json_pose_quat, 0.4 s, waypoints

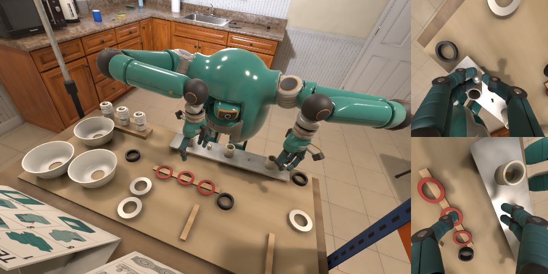R 394 -30 966, -6 0 -100, -95 31 6, 77, tips 0 -48 146, 12 46 147, -12 46 147. L 348 282 980, -1 1 -100, 74 -68 -1, 8, tips 0 12 145, 12 -13 146, -12 -13 146. Base. Camera 864 139 1462, -73 -20 -65, -35 93 9
{"right": {"position": [0.394, -0.030, 0.966], "rotation": [0.022, 0.585, -0.810, -0.019], "gripper": 0.077, "thumb": [0.000, -0.048, 0.146], "index": [0.012, 0.046, 0.147], "middle": [-0.012, 0.046, 0.147]}, "left": {"position": [0.348, 0.282, 0.980], "rotation": [0.005, -0.916, -0.401, 0.005], "gripper": 0.008, "thumb": [0.000, 0.012, 0.145], "index": [0.012, -0.013, 0.146], "middle": [-0.012, -0.013, 0.146]}, "base": [0.000, 0.000, 0.000]}

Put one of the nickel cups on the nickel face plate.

{"right": {"position": [0.506, -0.073, 0.954], "rotation": [0.014, 0.449, -0.893, -0.010], "gripper": 0.079, "thumb": [0.000, -0.049, 0.146], "index": [0.012, 0.048, 0.147], "middle": [-0.012, 0.048, 0.147]}, "left": {"position": [0.318, 0.191, 0.977], "rotation": [0.007, -0.766, -0.642, 0.001], "gripper": 0.000, "thumb": [0.000, 0.005, 0.142], "index": [0.012, -0.009, 0.145], "middle": [-0.012, -0.006, 0.144]}}
